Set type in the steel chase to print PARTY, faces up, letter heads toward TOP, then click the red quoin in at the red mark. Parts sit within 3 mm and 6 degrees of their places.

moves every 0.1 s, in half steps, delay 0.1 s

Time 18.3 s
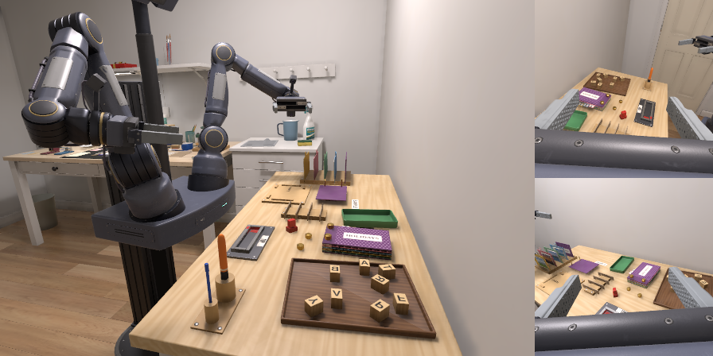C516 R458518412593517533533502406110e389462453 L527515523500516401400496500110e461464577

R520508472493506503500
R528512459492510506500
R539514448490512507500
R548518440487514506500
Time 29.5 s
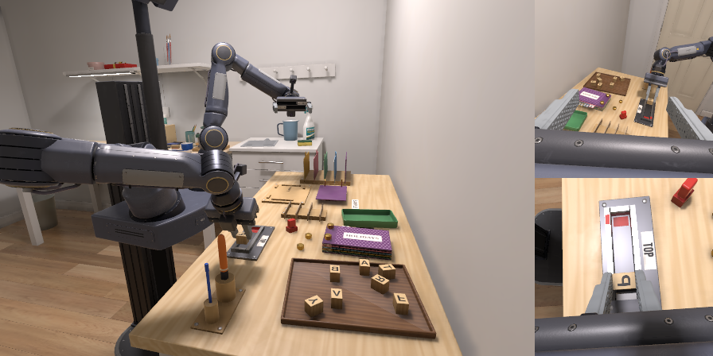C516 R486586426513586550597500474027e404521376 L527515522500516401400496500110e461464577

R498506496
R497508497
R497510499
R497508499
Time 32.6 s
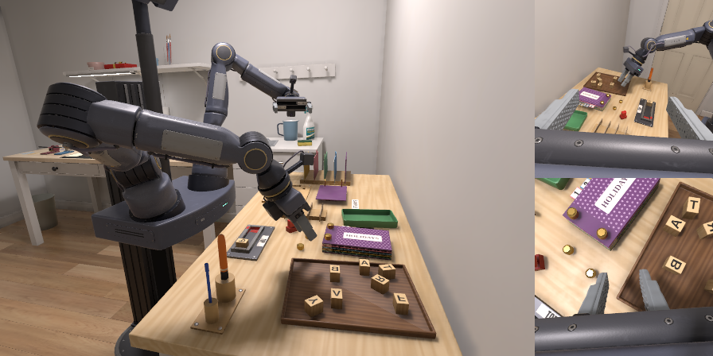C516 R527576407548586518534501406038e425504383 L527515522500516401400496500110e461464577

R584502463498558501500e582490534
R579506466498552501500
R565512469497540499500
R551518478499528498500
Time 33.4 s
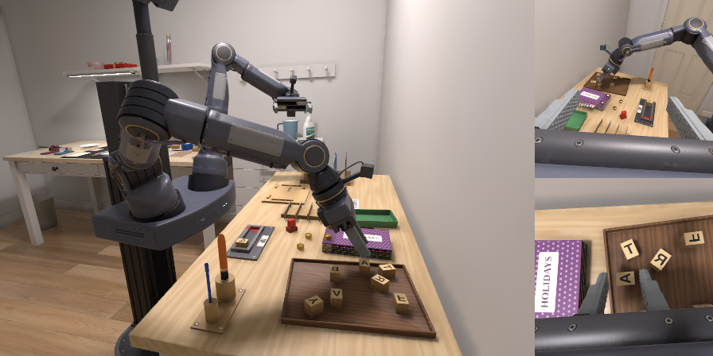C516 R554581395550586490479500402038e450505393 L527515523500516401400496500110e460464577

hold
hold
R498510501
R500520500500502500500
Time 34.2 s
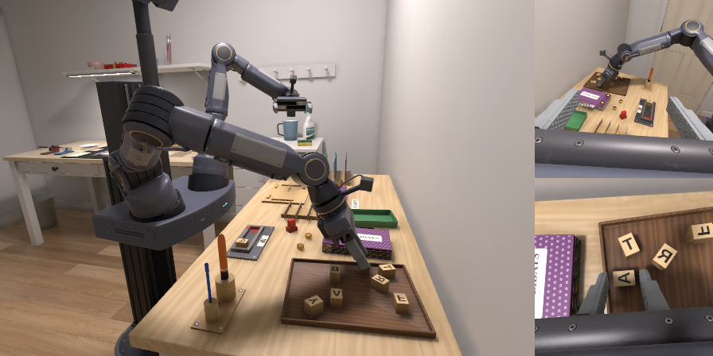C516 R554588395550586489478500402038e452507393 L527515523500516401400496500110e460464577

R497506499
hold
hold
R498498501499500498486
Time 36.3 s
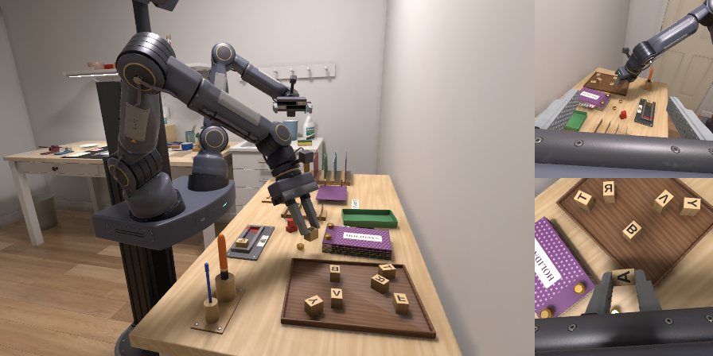C516 R525576411531586459419500441027e446482411 L527515523499516401400496500110e461464577

R414500544501560502500e510490522
R416502543501560502500
R415504546501562502500
R417504545501560502500
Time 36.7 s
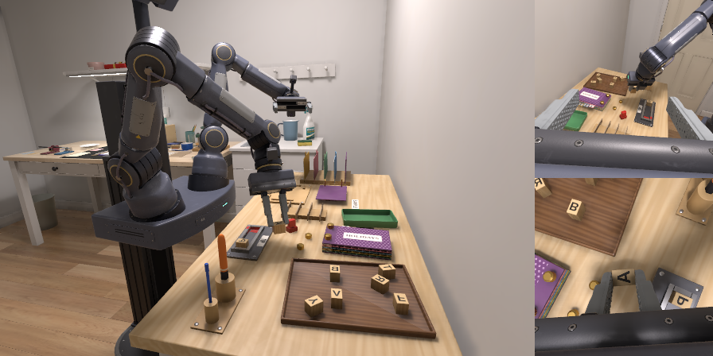C516 R506576420510585449402501482027e448479417 L527515523499516401400496500110e461464577

R422510542501552502500
R433516536501542502500
R454526524503528501500
R475530513503512501500
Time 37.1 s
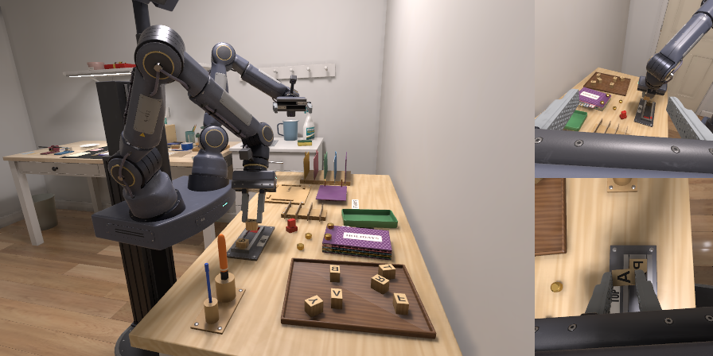C516 R490578429490585449402500521027e450477421 L527515523500516401400496500110e461464577

R490528507
R496518502500500500500
R498512501
R498508501
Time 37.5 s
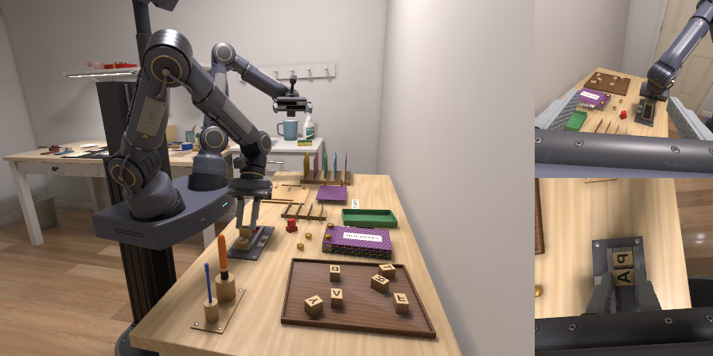C516 R487584431486586450403500526027e453480422 L527515523500516401400496500110e461464577

hold
R499502498
hold
R498500501
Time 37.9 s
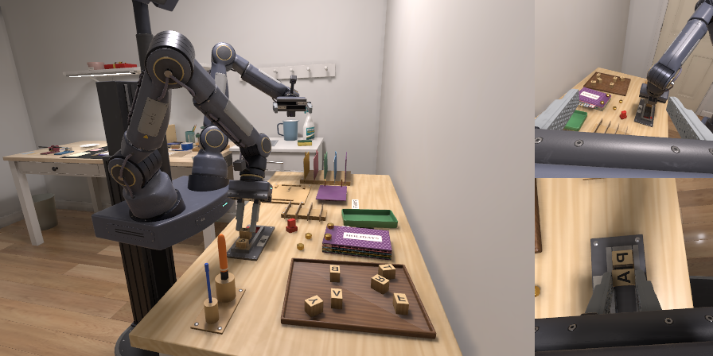C516 R487585431486586450403500526027e454480422 L527515523500516401400496500110e461464577

R498500501
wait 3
R497500499
R496504495
R495508493
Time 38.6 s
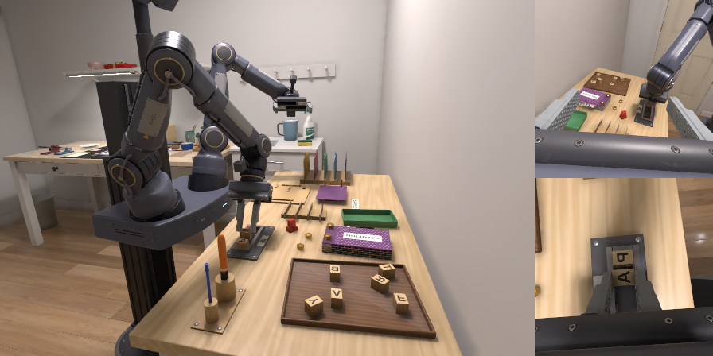C516 R487586431487586450403500526027e455480422 L527515523500516401400496500110e461464577

R495510493
R498510494
R498508496
R498508496
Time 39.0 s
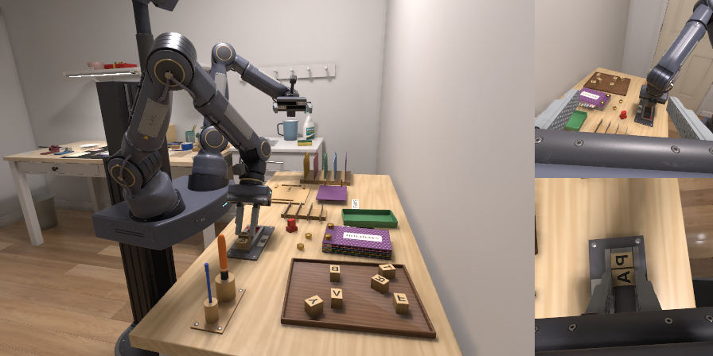C516 R487588429486586450403500526027e455481421 L527515523500516401400496500110e461464577

R497504497
R497502497
R497502497
R497502499
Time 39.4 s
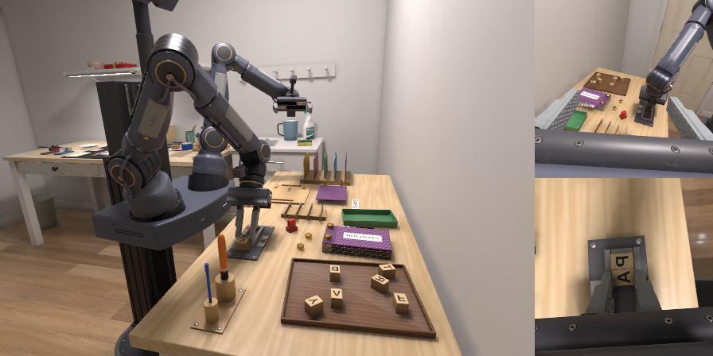C516 R487589429487586450403500526027e456482421 L527515523500516401400496500110e461464577

Re502506495
hold
hold
hold
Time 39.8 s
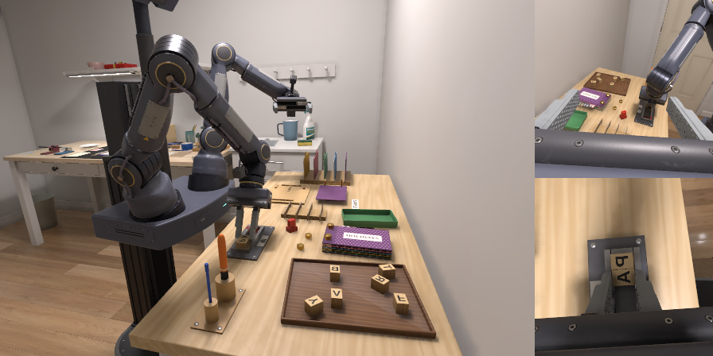C516 R487589429487586450403500526027e456482420 L527515523500516401400496500110e461464577

R497500499500500500511
hold
hold
hold
R499492498
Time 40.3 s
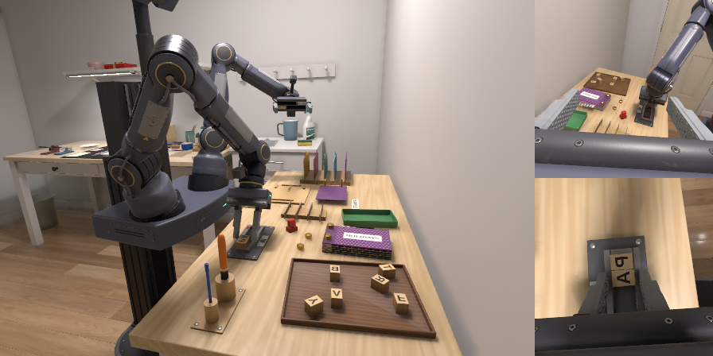C516 R486590429487586450403500526038e456482420 L527515523500516401400496500110e461464577

R500476500
R505462496500494500500
R517450488500480500500
R532452478500464500500
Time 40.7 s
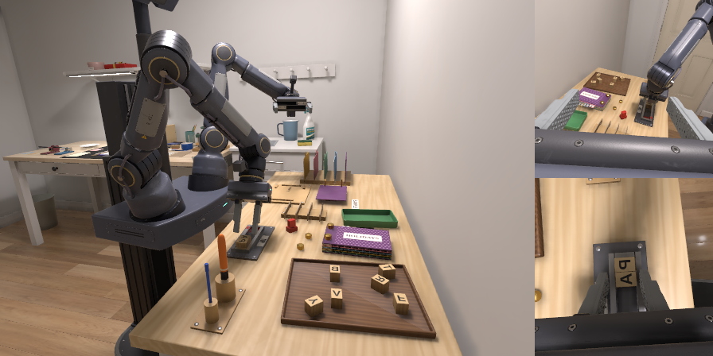C516 R488584428488586450402500522038e453480420 L527515523499516401400496500110e461464577

R544464470500450500500
R552478464500444500500
R555486461499440498500
R555492461499440498500
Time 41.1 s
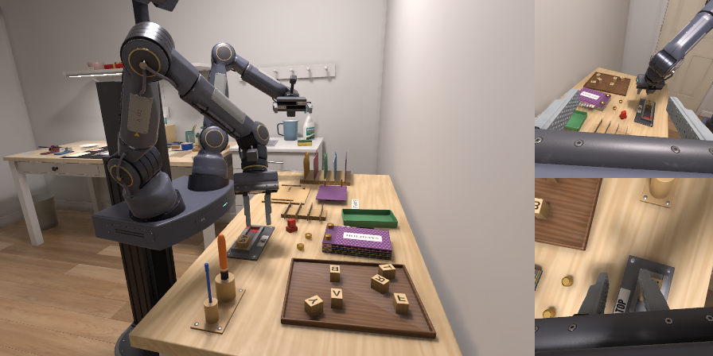C516 R498577421508586449401499484038e444476418 L527515523500516401400496500110e461464577

R554496464500440500500
R558498462500440500500
R558498462499440498500e476512469
R556498463499440498500e479514466
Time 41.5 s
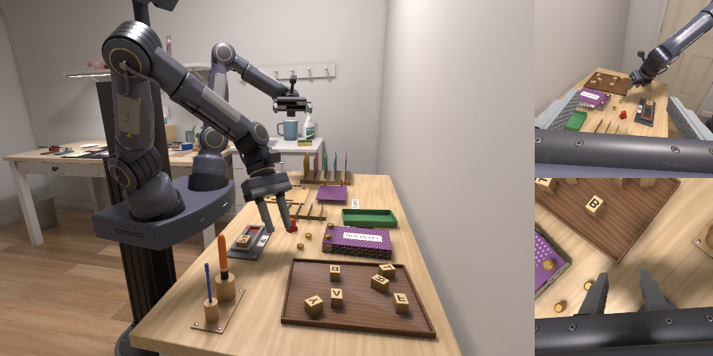C516 R511576413529586458418499442038e439476414 L527515523500516401400496500110e461464577

R555498461502440499500
R557498460502440499500
R556500463499440498500
R558500462499440498500
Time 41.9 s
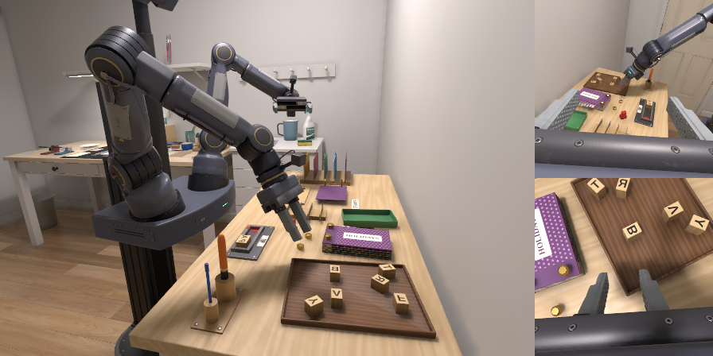C516 R524576404545586476452500412038e435480406 L527515523500516401400496500110e461464577

R556498463500442500500
R554498464500440500500
R554500464499440498500
R556500463499440498500
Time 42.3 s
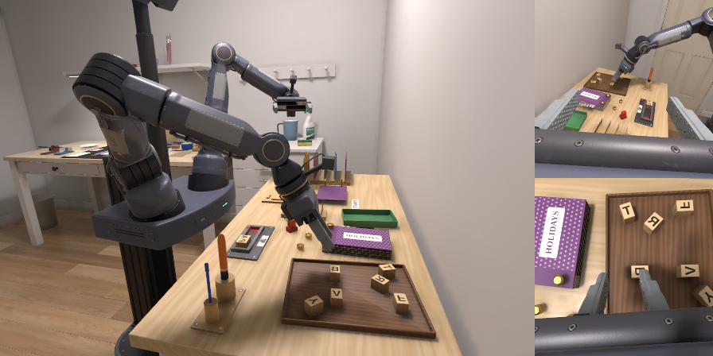C516 R536576396551586498494501400038e434493393 L527515523500516401400496500110e461464577

R558500462497438499500
R556500463497440499500
R554502464499442498500
R551506467499450498500
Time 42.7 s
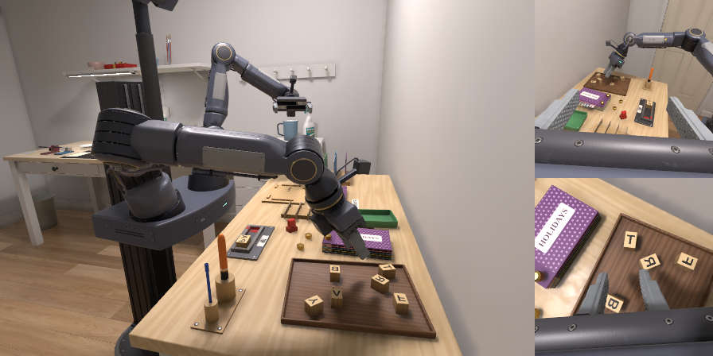C516 R549577387547586520539500408038e442515383 L527515522500516401400496500110e461464577

R546512469497464499500
R534516477497478499500
R515518489500490500500
R503514497
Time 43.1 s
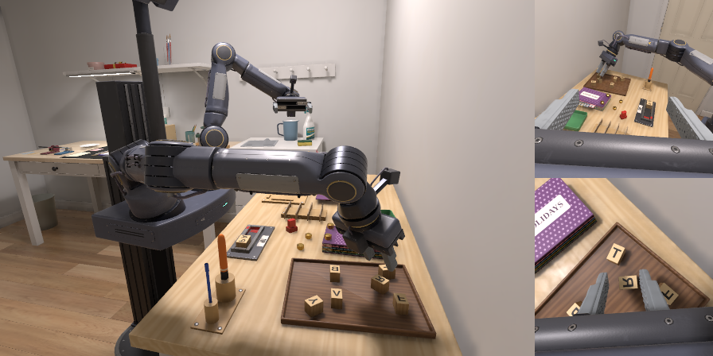C516 R558580382541586531560501420038e458529389 L527515522500516401400496500110e460464577

R499508498
hold
hold
hold
R500506500
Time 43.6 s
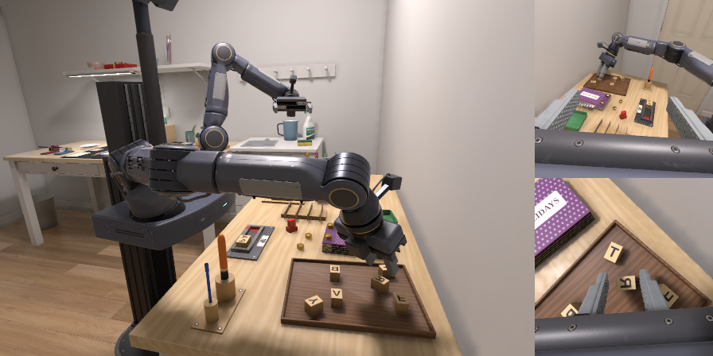C516 R558582381541586531560501420038e460531390 L527515523500516401400496500110e460464577

R500518500
R500526500
R497530499
R497524499
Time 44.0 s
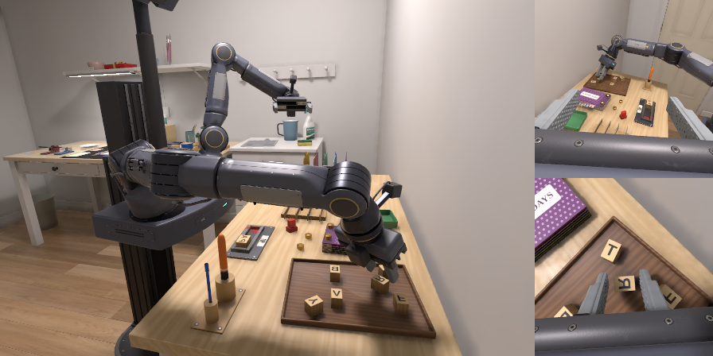C516 R558587381541586531560501420038e460533390 L527515523500516401400496500110e460464577

R498514501
R498506501
hold
hold
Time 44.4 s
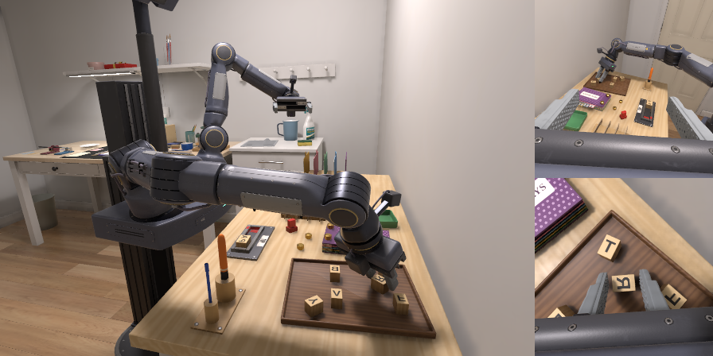C516 R558590381541586531560501420038e460535389 L527515523500516401400496500110e460464577

R498498501499500498486
hold
hold
R499498503
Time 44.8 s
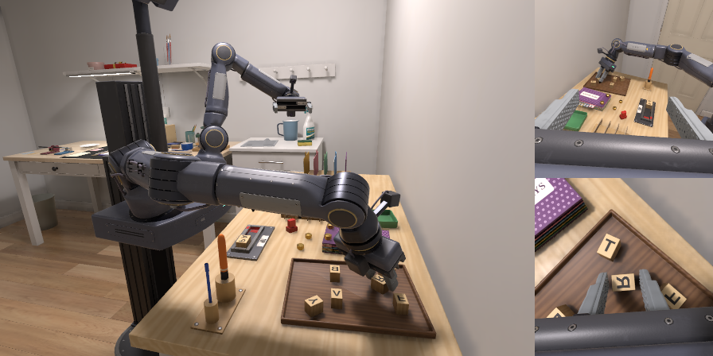C516 R558590381541586531560500420038e460535389 L527515522500516401400496500110e460464577

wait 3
R498498501500500500496
hold
hold
R498482501
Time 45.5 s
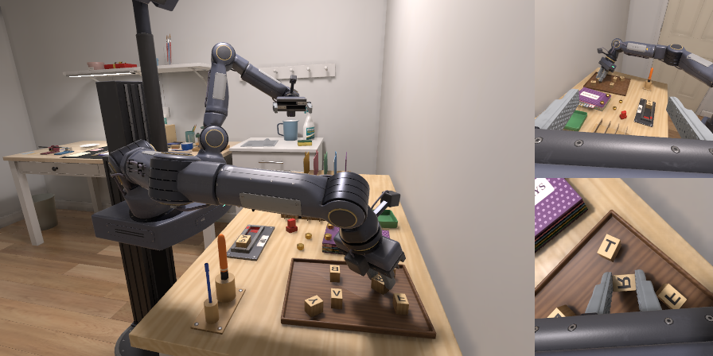C516 R558590381541586531560500420027e460535389 L527515523500516401400496500110e460464577

R497464503
R485448511500498500500
R468442522500494500500
R444452542500486500500
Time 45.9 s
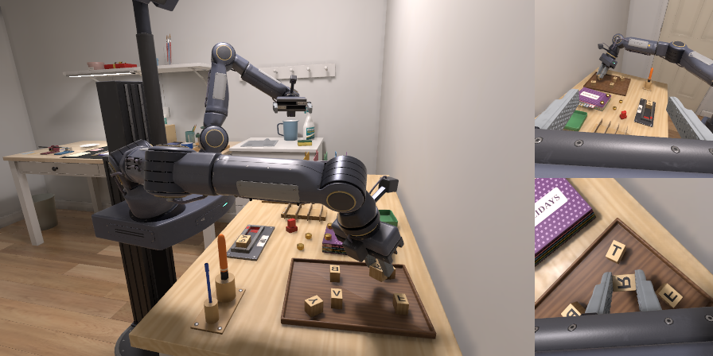C516 R556582383541586531561500421027e458532388 L527515523499516401400496500110e460464577

R425472559500478500500
R416486567501476502500
R410494569501474502500
R414498568502474499500
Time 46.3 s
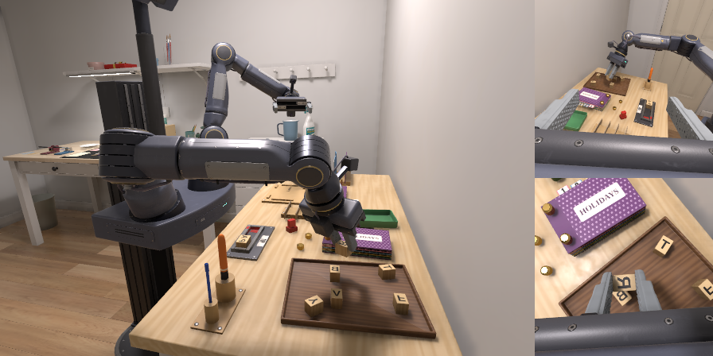C516 R540576395536586537572500431027e443523382 L527515523499516401400496500110e461464577

R414500568502476499500
R414498568501476502500
R412498569501474502500
R414498568503474501500
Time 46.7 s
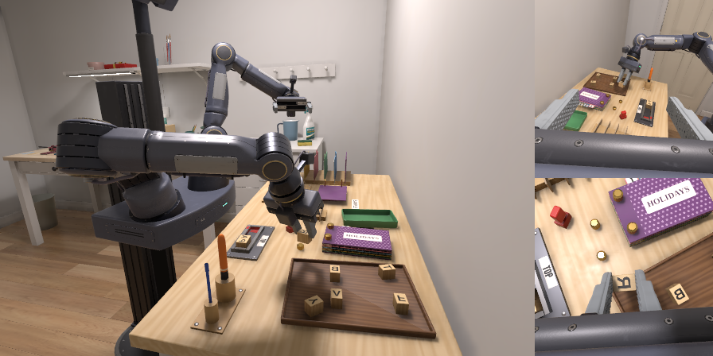C516 R521576410528586543584499446027e429518378 L527515522499516401400496500110e461464577

R414500568502474499500
R414500568500474500500
R416500567501476502500
R422506562503478501500
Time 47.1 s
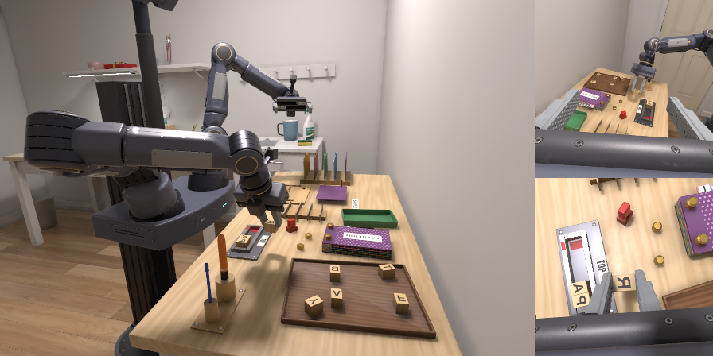C516 R503577425520586547593500462027e417515378 L527515522499516401400496500110e461464577

R430512554502482499500
R451520539500488500500e481496502
R469528524e494502501
R486528513e500510496
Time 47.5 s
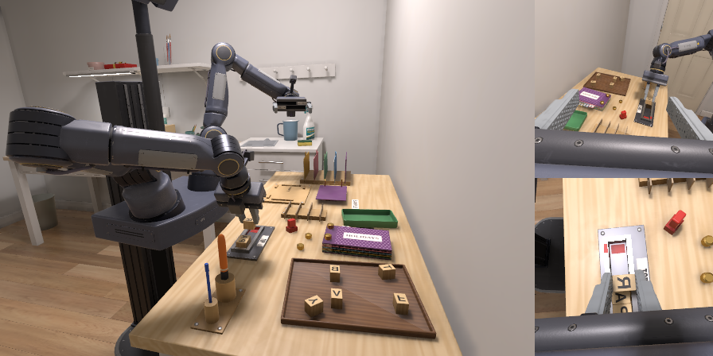C516 R490580435514586550596500473027e410513378 L527515523500516401400496500110e461464577

R495522504e502510495
R498514501e504504498
R498508501500498500500
R498504501
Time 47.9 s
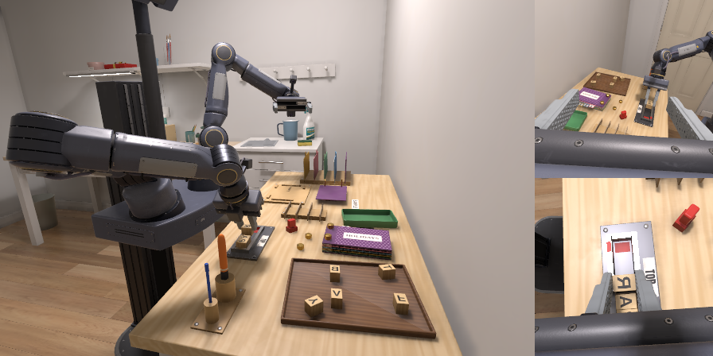C516 R489585436514586550596500474027e411515377 L527515522500516401400496500110e461464577

hold
R500500500
R498500501
R498500501
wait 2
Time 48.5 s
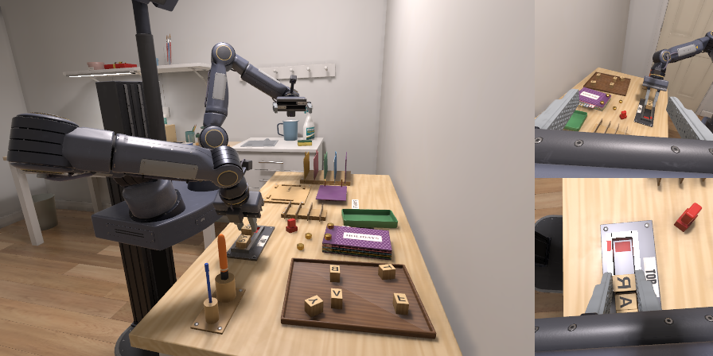C516 R489586436513586550597500474027e411515377 L527515522500516401400496500110e461464577

R497502499
R497506499
R499508498
R499510498
R497510499
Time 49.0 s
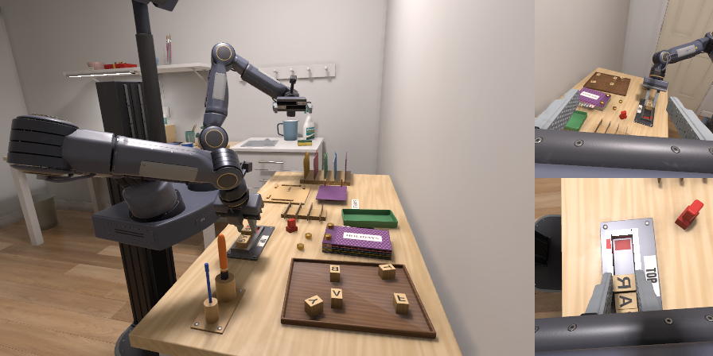C516 R488587436513586550597500474027e411516377 L527515522500516401400496500110e461464577

R497508499
R498504496
R498502494
R497502497
